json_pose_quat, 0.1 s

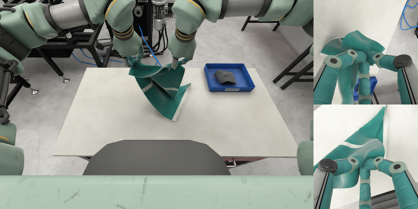R 530 -84 1138, 30 0 -95, -81 -52 -25, 0, tips 0 -12 144, 3 4 141, -7 3 143. L 536 96 1143, 31 0 -95, 71 66 23, 0, tips 0 11 144, 7 -3 143, -3 -5 142. Base. Head 0 57. Camera 97 0 1506, 54 0 -84, 0 -100 0
{"right": {"position": [0.530, -0.084, 1.138], "rotation": [0.072, -0.862, 0.484, -0.133], "gripper": 0.000, "thumb": [0.000, -0.012, 0.144], "index": [0.003, 0.004, 0.141], "middle": [-0.007, 0.003, 0.143]}, "left": {"position": [0.536, 0.096, 1.143], "rotation": [0.142, 0.405, 0.901, 0.063], "gripper": 0.000, "thumb": [0.000, 0.011, 0.144], "index": [0.007, -0.003, 0.143], "middle": [-0.003, -0.005, 0.142]}, "base": [0.000, 0.000, 0.000], "head": [0.000, 1.000]}

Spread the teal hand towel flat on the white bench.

{"right": {"position": [0.580, -0.095, 1.200], "rotation": [0.108, -0.855, 0.465, -0.201], "gripper": 0.015, "thumb": [0.000, 0.008, 0.131], "index": [-0.016, -0.010, 0.124], "middle": [0.017, -0.010, 0.123]}, "left": {"position": [0.579, 0.090, 1.203], "rotation": [0.209, 0.386, 0.894, 0.091], "gripper": 0.017, "thumb": [0.000, -0.009, 0.131], "index": [-0.016, 0.010, 0.124], "middle": [0.017, 0.010, 0.123]}}
